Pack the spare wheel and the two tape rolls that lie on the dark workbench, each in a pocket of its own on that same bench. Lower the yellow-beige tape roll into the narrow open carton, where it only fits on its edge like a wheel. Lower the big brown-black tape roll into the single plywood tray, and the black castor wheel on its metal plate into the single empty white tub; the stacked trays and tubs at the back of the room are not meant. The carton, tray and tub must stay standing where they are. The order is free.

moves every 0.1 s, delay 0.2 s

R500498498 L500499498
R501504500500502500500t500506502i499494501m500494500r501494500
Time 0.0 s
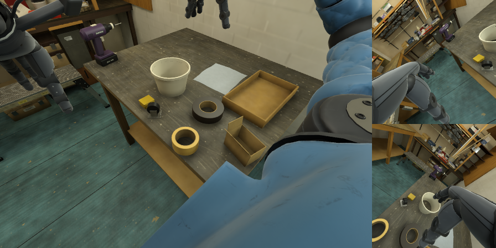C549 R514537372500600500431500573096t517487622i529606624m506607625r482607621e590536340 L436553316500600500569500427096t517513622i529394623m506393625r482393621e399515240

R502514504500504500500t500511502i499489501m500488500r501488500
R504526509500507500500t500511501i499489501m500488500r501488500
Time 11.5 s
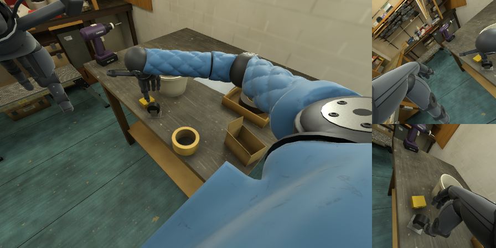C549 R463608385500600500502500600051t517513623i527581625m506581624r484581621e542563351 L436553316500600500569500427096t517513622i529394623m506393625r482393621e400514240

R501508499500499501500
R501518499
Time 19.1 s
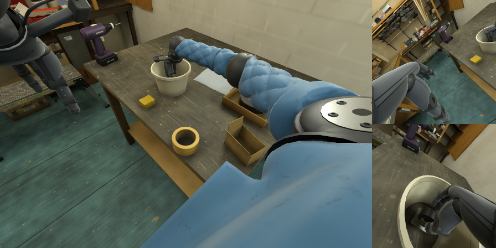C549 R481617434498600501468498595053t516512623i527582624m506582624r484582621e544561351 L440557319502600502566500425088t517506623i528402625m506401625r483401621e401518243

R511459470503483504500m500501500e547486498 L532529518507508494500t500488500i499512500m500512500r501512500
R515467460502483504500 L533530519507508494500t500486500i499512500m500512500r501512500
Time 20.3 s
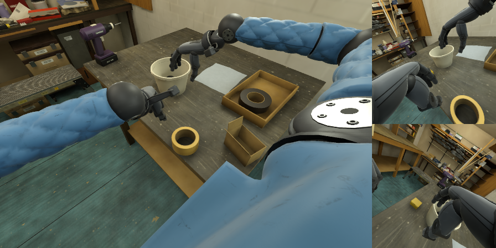C549 R500584382477597505418478552067t516505623i527588625m506589625r484589621e601538331 L484598346533592522535510407032t517477623i526429624m506427624r485426621e420556259

R518484451502486504500 L521530513506507495500
R518484451502486504500 L512525507505505496500e516525497
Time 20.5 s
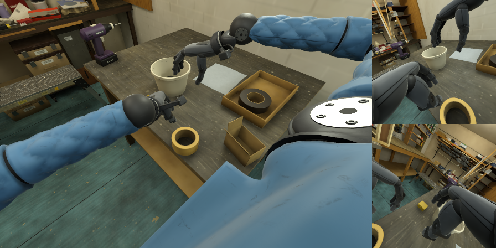C549 R504581372474596503413475542067t516505623i527588625m506589625r484589621e607533324 L491605351539589524529513405032t517477623i526429625m506428624r485426621e426565259

R518484452502485504500 L505519503504503497500e510524494
R516485456501486504500 L500510500e506515495
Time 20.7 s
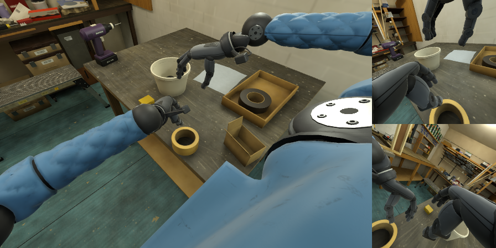C549 R507578361471596502410472532067t516505623i527588625m506589625r484589621e612528316 L496612354543587525525516404035t517479624i526428625m506427625r485426621e429570258

R514486460501488503500e515507472 L499502499501501500500
R511489469501491503500e511509478
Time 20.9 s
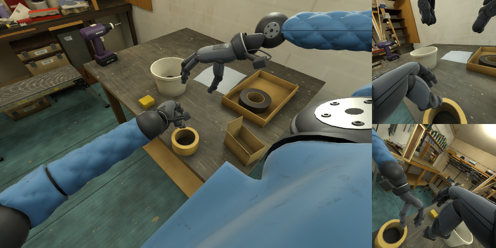C549 R511574351468595501408469522067t516505623i527588625m506589625r484589621e616528309 L496616354545585526523517404035t517479624i526427624m506427625r485426621e430573257

R508493478500493502500
R504495488
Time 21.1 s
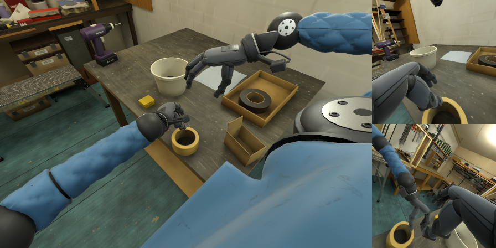C549 R514572343466594499407466514067t516505623i527588625m506589625r484589621e619529303 L496616355545585526522518404035t517479624i526427624m506427625r485426621e430574257

hold
R499499499500500500500
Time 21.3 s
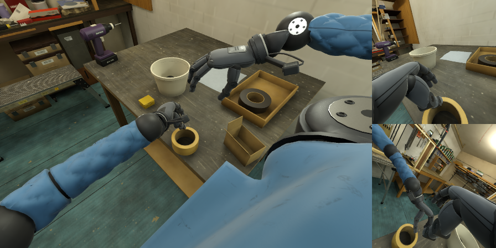C549 R515571339465594498407465510067t516505623i527588625m506589625r484589621e620530301 L496616355545585526522518404035t517479624i526427624m506427625r485426621e430574257

hold
hold
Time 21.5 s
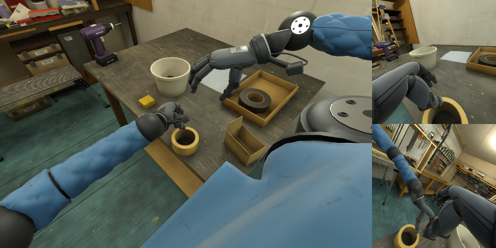C549 R515571339465594497407465510067t516505623i527588625m506589625r484589621e620530301 L496616355545585526523518404035t517479624i526427624m506427625r485426621e430574257

hold
L500498498
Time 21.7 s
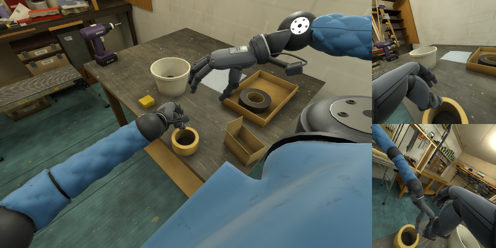C549 R515571339465594497407465509067t516505623i527588625m506589625r484589621e620530301 L496616355545585526523518404035t517479624i526427624m506427625r485426621e430574257

R500499499 L500497497
hold
hold
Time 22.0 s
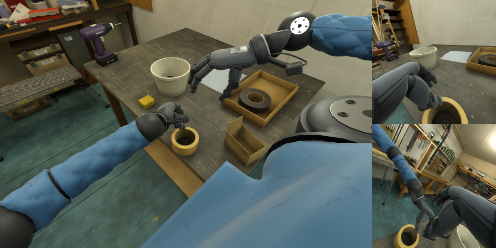C549 R515571339465594497407465509067t516505623i527588625m506589625r484589621e620530301 L496616354545585526523518404035t517479624i526427624m506427625r485426621e430574257

hold
L500507499
L501517499
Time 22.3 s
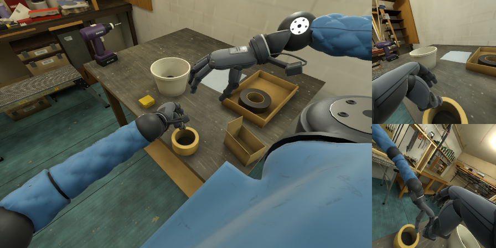C549 R515571339465594497407465509067t516505623i527588625m506589625r484589621e620530301 L496615354545585526523518404035t517479624i526427624m506427625r485426621e430574257

L501523499
L501524499t500497500i500502500m500504499r500503500
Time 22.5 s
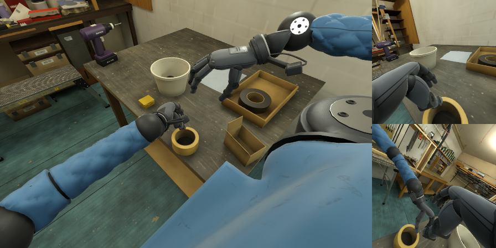C549 R515571339465594497407465509067t516505623i527588625m506589625r484589621e620530301 L496618354545585526523518404035t517479624i526427624m506427625r485426621e431576257

L501522498t500496500i500504500m500505499r500505500
L500517498500499500500t500499500i500499500m500501500
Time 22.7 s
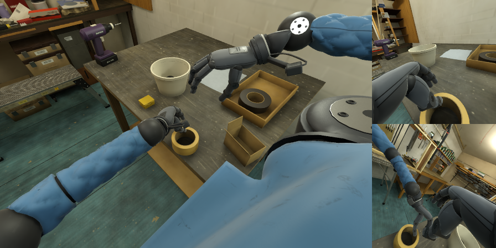C549 R515571339465594497407465509067t516505623i527588625m506589625r484589621e620530301 L496624355545585526523517404035t517479624i526427624m506427625r485427621e433578256

L500508499t500492499i500503500m500502500
L500501499t500498500i500502500
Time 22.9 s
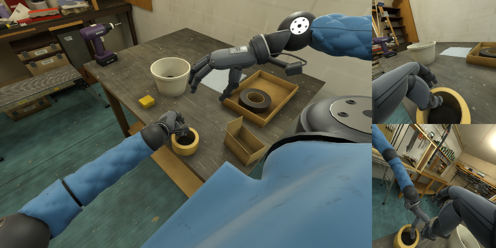C549 R515571339465594497407465509067t516505623i527588625m506589625r484589621e620530301 L497629354545585526523518404030t517476624i526430624m506431624r485430621e435581255

Lt500495499
Lt501489497i499507499m500504499r500505500
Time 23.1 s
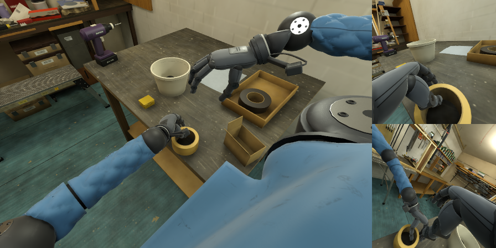C549 R515571339465594498407465509067t516505623i527588625m506589625r484589621e620530301 L497630355545585526523517404027t517474623i526430625m506431625r485431621e436581255

Lt500497500i500504500m500504500
Li500504500m500504500r500505500
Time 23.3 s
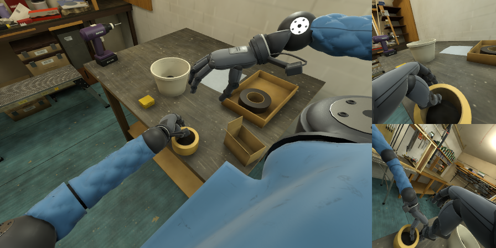C549 R515571339465594497407465509067t516505623i527588625m506589625r484589621e620530301 L496630355545585526523517404024t517472623i525432624m506432624r485431621e436581255

Lt499507502i500503501m500504501r500505500
Li500504500m500504500r500505500
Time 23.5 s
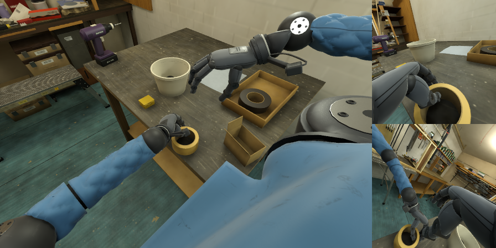C549 R515571339465594497407465510067t516505623i527588625m506589625r484589621e620530301 L496630355545585526523517404016t517467622i525436624m506435624r486435621e436581255

Li500505500m500505500r500505500
Lt500502500i499506500m500505500r500506500
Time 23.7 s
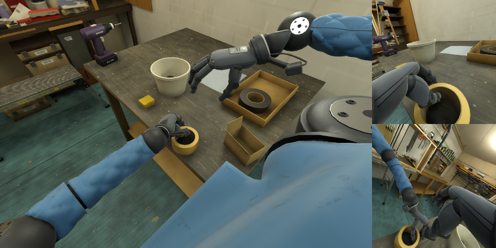C549 R515571339465594497407465510067t516505623i527588625m506589625r484589621e620530301 L496630355545585526523517404018t517471623i525437625m506437625r486438621e436581255

Lm500505500r500505500
Li499505500m500505500r501506500
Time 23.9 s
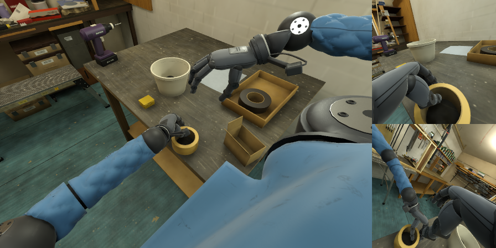C549 R515571339465594497407465510067t516505623i527588625m506589625r484589621e620530301 L496630355545585527523517404017t517473624i525440625m506440625r486441621e436581255

Li499506500m500506500r500505500
Lm500506500
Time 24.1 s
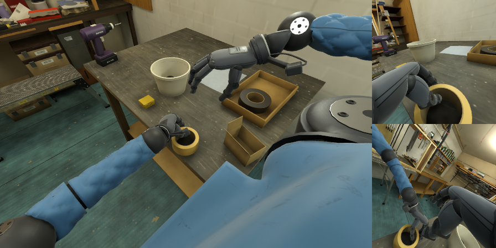C549 R515571339465594497407465509067t516505623i527588625m506589625r484589621e620530301 L496630355545585527523517404015t517474624i524443625m506442625r487445621e436581255

Lt501488497i500506497m500502498r500503500
L500499498t503474492i499511494m500504496
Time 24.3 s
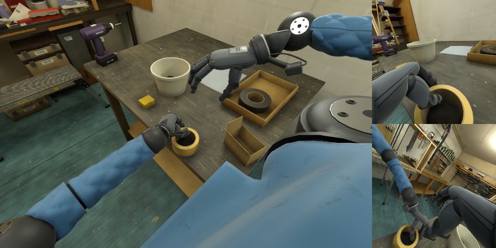C549 R515571339465594497407465509067t516505623i527588625m506589625r484589621e620530301 L496630355545585527523517404012t517474624i524446625m506445625r487448621e436581255

Lt504462485i499517491m500507495
Li499518491m500509495
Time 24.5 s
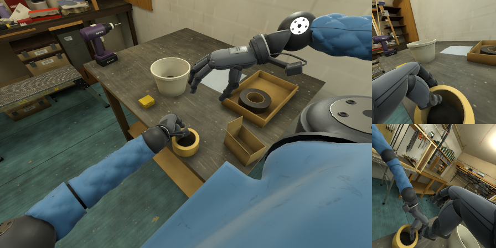C549 R515571339465594497407465509067t516505623i527588625m506589625r484589621e620530301 L496630355545585526523517404010t517473623i524447625m506446625r487449621e436581255

Li498521490m500512495r500502500
Li498522489m500513494
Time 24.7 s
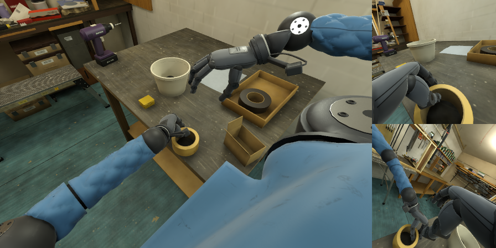C549 R515571339465594497407465509067t516505623i527588625m506589625r484589621e620530301 L496630355545585526523517404008t516469623i524445625m506444624r487450621e436581255

Lt505468486
Lr500504498
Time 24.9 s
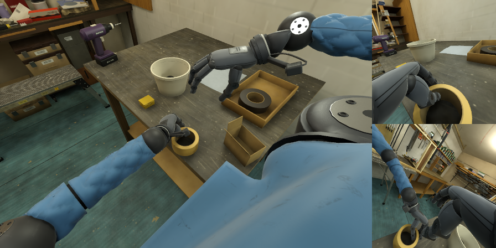C549 R515571339465594497407465509067t516505623i527588625m506589625r484589621e620530301 L496630355545585526523517404007t516469623i524445625m506444625r487450622e436581255

L500496498
R500499499500499500500 L500488498500500498500
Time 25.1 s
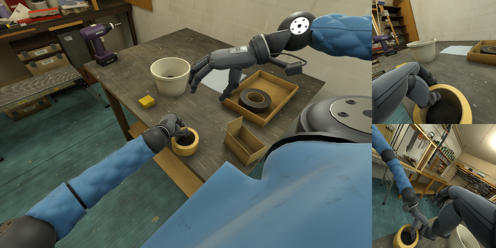C549 R515571339465594497407465509067t516505623i527588625m506589625r484589621e620530301 L496630355545585526523517404007t516469623i524445625m506444625r487451622e436581255

R500501499501498501500 L500480498501500496500
R500502498501497501500 L500478497503500492500
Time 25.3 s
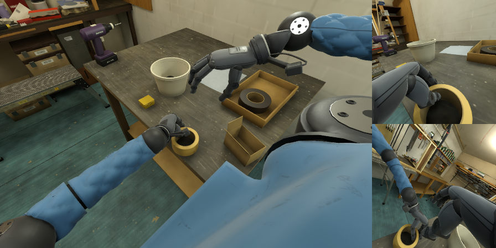C549 R515571339465594497407465509067t516505623i527588625m506589625r484589621e620530301 L497629354545585526523517404007t516469623i524446625m506445625r487452621e435581255

R500502498501497501500 L500480496503500487500t506466485i498520490
R500502498501496501500 L500483496504501484500
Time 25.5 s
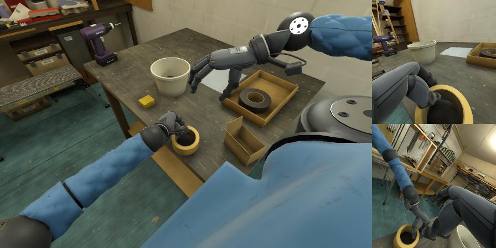C549 R515572340464593497407464507067t516505623i527588625m506589625r484589621e620531302 L497625354548583527524517405007t516470623i524447624m506445624r487452621e432581254

R500503498501496501500 L500485495504501483500
R500504499500495501500 L500487495504500482500
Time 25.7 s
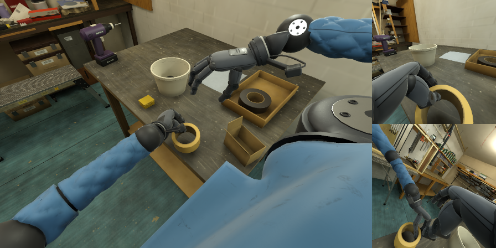C549 R515572340463593497407464505067t516505623i527588625m506589625r484589621e620532302 L497621354557577529526517405007t516470623i524447624m506445624r487452621e430583252

R500504499501495501500 L501486495504500482500
R500505499501494501500 L501487495504500482500
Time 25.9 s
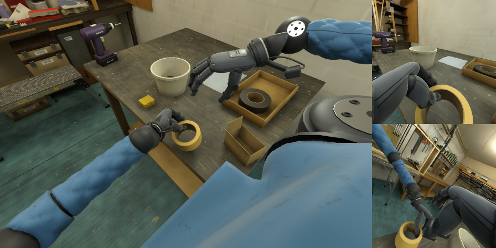C549 R515573339463593496407463502067t516505623i527588625m506589625r484589621e620534303 L497618353567567531527517405007t516470623i524447624m506445624r487452621e428586249

R500505499501494502500 L501488495504500482500
R501505499501494502500 L501488496504500482500
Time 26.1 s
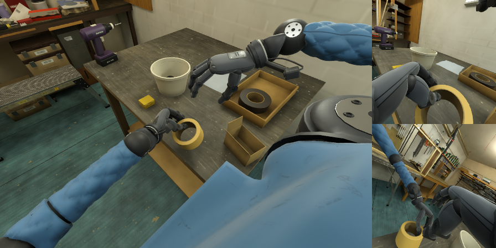C549 R515575340462592495408462497067t516505623i527588625m506589625r484589621e619535304 L498615352575557533530516406007t516470623i524447624m506445624r487452621e428589247

R501505498501494502500 L501488496505500483500
R500505498501495501500 L501488495505500483500
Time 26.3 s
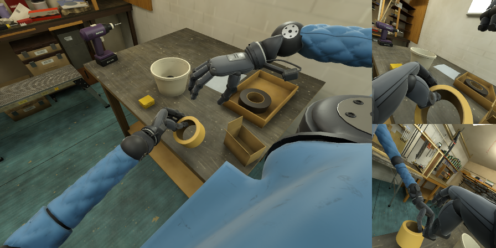C549 R515576340461592494408461493067t516505623i527588625m506589625r484589621e619536305 L498612352582545535532514406007t516470623i524447624m506445624r487452621e428591245

R500505499501495501500 L501488495504500482500
R500503499501496501500 L501487495504500482500
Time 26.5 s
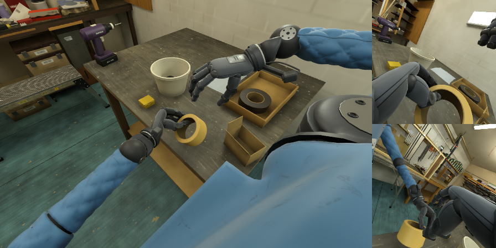C549 R516578340460591492409459488067t516505623i527588625m506589625r484589621e618537307 L499609351587532536534514407007t516470623i524447624m506445624r487452621e428594243

R500502499501496501500 L502488496504500483500
R500502498501496501500 L503489496504500484500
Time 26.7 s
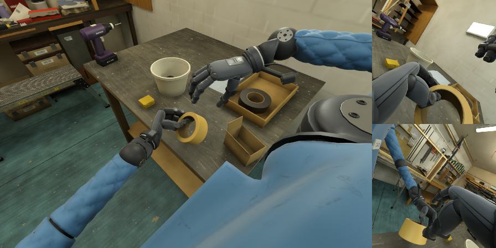C549 R516579340459591492410459485067t516505623i527588625m506589625r484589621e618538308 L499606351591519537535512407007t516470623i524447624m506445624r487452621e429595242

R500502499 L503489496503500486500
R500502499500498500500 L502492496502500489500
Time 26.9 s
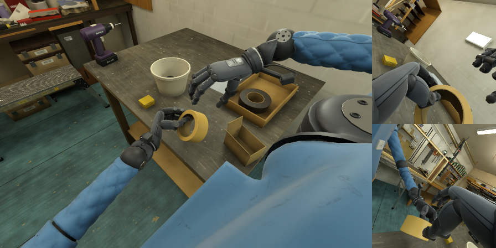C549 R516580340459591491411458482067t516505623i527588625m506589625r484589621e618538308 L499604350593506537537510408007t516470623i524447624m506445624r487452621e431596242

R500501498501498500500 L501494497502500492500
L500496498501500495500
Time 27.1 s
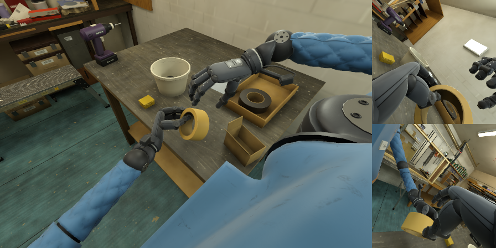C549 R516580340459591491411458480067t516505623i527588625m506589625r484589621e617538309 L500601350593496537538508408007t516470623i524447624m506445624r487452621e432597241

hold
R500498498500500500500
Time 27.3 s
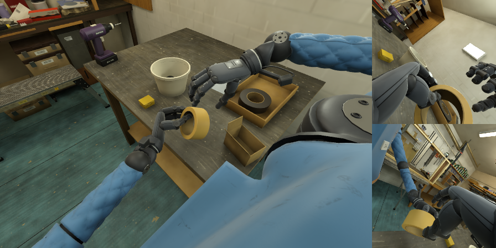C549 R516581340459591490412458479067t516505623i527588625m506589625r484589621e617539309 L500601349592491537538508408007t516470623i524447624m506445624r487452621e433597241

hold
hold
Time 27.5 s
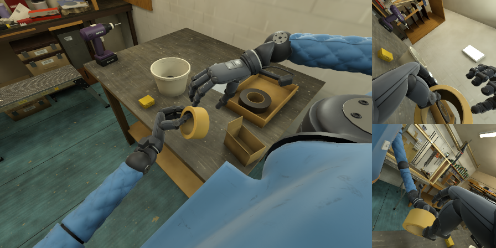C549 R516581340459591490412458479067t516505623i527588625m506589625r484589621e617539309 L500600349592490537538507408007t516470623i524447624m506445624r487452621e433597241

R499502498501498500500
R498508497502495500500
R495514496503494500500 Lt507466485i498519491r500504498
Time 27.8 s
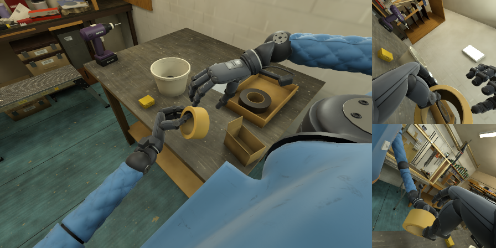C549 R515581340459591490412458478067t516505623i527588625m506589625r484589621e617539310 L500600349592490537538507408007t516470623i524447624m506445624r487452621e433597241

R493517496503495500500t500504500i500499500m500497500r500497500
R494515496502497500500m500499500
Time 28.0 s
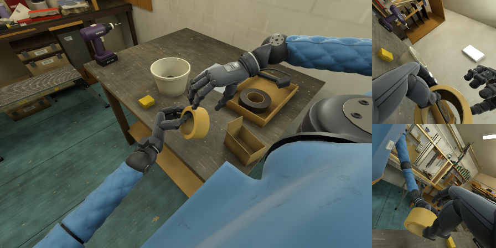C549 R514585339459591490413458473067t516505623i527588625m506589625r484589621e616539312 L500600349592490537538507408007t516470623i524447624m506445624r487452621e433597241

R495512496t501512500i500495500m500497500r500497500
Rt500501500i500497500m500498500
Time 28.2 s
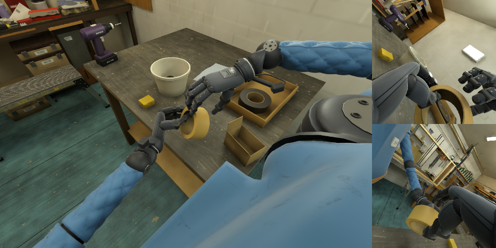C549 R513589339460591490414459470064t516507623i527588625m506587625r484587621e615540314 L500600349592490537538507408007t516470623i524447624m506445624r487452621e433597241

R499501498t501508500i500497500m500497500
Rt500496500i500500499m500499500
